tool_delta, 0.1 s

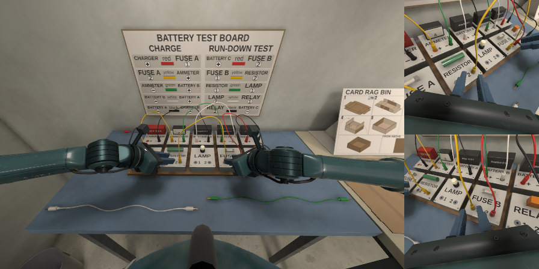R 106 373 329, -36 67 64, 86 -2 51, 24. L -123 374 335, 55 65 53, 69 2 -73, 24. Base. Head 0 38. Camera 470, 0 62 79, 100 0 0

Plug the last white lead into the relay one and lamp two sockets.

R512498478501488490500 L500486465499487507500 B500500500 E500499
